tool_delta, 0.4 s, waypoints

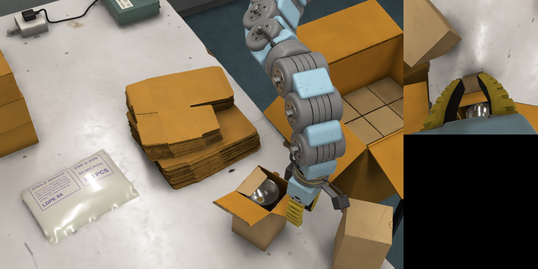R 213 983 664, 0 100 0, -62 0 -79, 31. Base. Camera 1139, 0 74 67, 100 0 0

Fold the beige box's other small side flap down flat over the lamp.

R473501470500500500499 B500500500
